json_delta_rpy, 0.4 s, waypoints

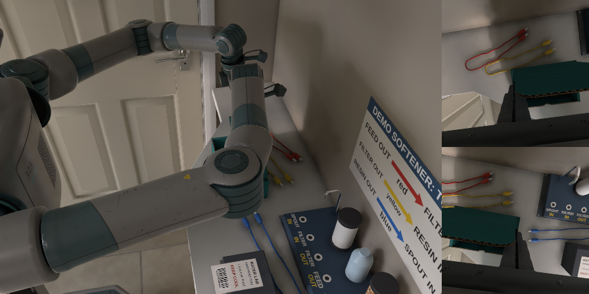R 634 146 185, 13 0 -99, 2 -100 1, 2. L 634 340 184, 14 0 -99, -1 -100 0, 2. Base. Camera 396 -635 978, 13 72 -68, 98 -18 0

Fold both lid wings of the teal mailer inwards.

{"right": {"position": {"x": -35.2, "y": 3.3, "z": -24.3}, "rotation": {"roll": 3.4, "pitch": -21.4, "yaw": -6.7}, "grip": 0.00}, "left": {"position": {"x": -35.0, "y": -2.9, "z": -23.8}, "rotation": {"roll": -2.9, "pitch": -21.0, "yaw": 6.7}, "grip": 0.00}, "base": {"forward": 0.5, "left": 0.5, "turn_left": 0.0}}
